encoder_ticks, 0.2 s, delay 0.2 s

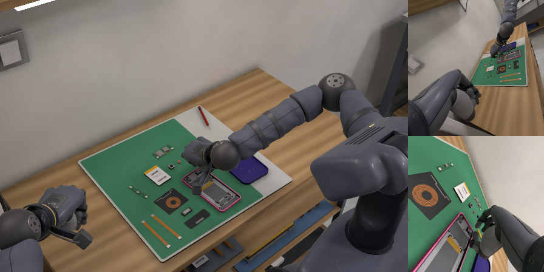R joints 100 19 -112 102 44 -77 71, 592 -67 828, 22 -39 -90, 95 28 11, 1, tips 17 35 106, 18 59 108, 7 43 69, -10 40 63, -22 40 56. L joints 83 86 -65 107 123 -61 -33, 478 329 1000, 17 -23 -96, -59 75 -29, 0, tips 21 -44 80, 17 -48 125, 6 -44 74, -10 -40 66, -22 -39 60. Torso joints 558. Base. Camera -167 533 1796, 59 -47 -66, -61 -79 2
3183,2270,770,3212,2551,1169,2861,1,17,35,106,18,59,108,7,43,69,-10,40,63,-22,40,56,2997,3026,1304,3265,3445,1356,1670,0,21,-44,80,17,-48,125,6,-44,74,-10,-40,66,-22,-39,60,558,0,0,2048

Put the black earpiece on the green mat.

3202,2346,779,3218,2633,1358,2659,5,17,33,107,18,61,108,6,43,75,-10,39,65,-22,39,59,2998,3025,1304,3264,3445,1355,1672,0,21,-44,80,17,-49,125,6,-43,74,-10,-40,66,-22,-39,60,558,0,0,2048
